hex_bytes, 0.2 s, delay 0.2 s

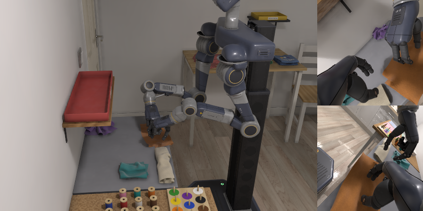R -13 913 1546, 0 100 -2, 26 -2 -97, 47, tips 15 16 124, 24 78 125, 6 78 125, -10 40 66, -21 39 60. L 1 864 1398, -17 98 3, 97 18 -17, 40, tips 15 -20 124, 24 -74 125, 6 -74 125, -10 -40 66, -22 -39 60. Base. Camera 942, 0 44 90, 100 0 0

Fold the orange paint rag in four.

7FF80283E80080080081180080080080080080080080080080080080080080080080080080080080080095A800800800800800800800800800800800800800800800800800800
